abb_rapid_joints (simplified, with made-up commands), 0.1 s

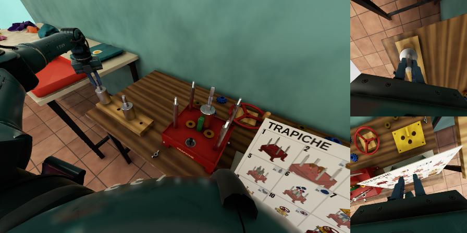R joints 149 80 -116 128 -75 104 -113, 335 -341 346, 23 -8 -97, -34 -94 0, 24. L joints 92 58 -96 40 -86 87 -152, 510 596 163, 0 0 -100, 72 -70 0, 16. Torso joints 326. Base. Head 20 47. Camera 105 28 533, 64 22 -74, 33 -94 0
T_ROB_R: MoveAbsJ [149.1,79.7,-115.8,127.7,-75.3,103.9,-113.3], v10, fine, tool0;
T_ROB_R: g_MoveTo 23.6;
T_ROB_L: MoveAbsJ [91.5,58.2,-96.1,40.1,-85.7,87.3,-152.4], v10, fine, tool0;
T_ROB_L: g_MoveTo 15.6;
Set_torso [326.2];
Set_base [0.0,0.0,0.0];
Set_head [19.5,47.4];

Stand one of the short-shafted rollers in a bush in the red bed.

T_ROB_R: MoveAbsJ [149.1,80.2,-115.8,127.9,-75.5,104.0,-113.4], v20, fine, tool0;
T_ROB_L: MoveAbsJ [93.5,58.7,-95.8,41.1,-86.4,88.9,-151.9], v150, fine, tool0;
T_ROB_L: g_MoveTo 0.0;
Set_base [0.0,-0.1,0.0];
